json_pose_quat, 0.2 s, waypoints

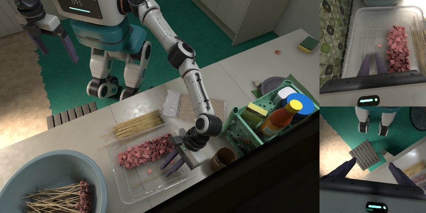R 372 25 218, 0 0 -100, 0 100 0, 128. L 614 544 27, 45 -35 -82, -62 -79 0, 20. Camera 772 582 757, -48 -18 -86, -32 95 -1
{"right": {"position": [0.372, 0.025, 0.218], "rotation": [0.000, 0.000, -1.000, 0.000], "gripper": 0.128}, "left": {"position": [0.614, 0.544, 0.027], "rotation": [0.098, 0.902, -0.311, 0.283], "gripper": 0.020}}

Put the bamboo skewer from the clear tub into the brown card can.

{"left": {"position": [0.615, 0.544, 0.022], "rotation": [0.097, 0.902, -0.311, 0.283]}}
